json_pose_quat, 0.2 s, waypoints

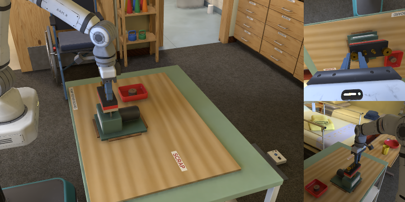R 466 -240 188, 0 0 -100, 0 100 0, 23. Base. Camera 367 -1162 746, 23 81 -54, 96 -27 0
{"arm": {"position": [0.466, -0.240, 0.188], "rotation": [0.001, -0.001, -1.000, -0.002], "gripper": 0.023}, "base": [0.000, 0.000, 0.000]}

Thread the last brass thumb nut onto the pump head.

{"arm": {"position": [0.466, -0.241, 0.188], "rotation": [0.004, -0.241, -0.970, 0.002], "gripper": 0.000}}
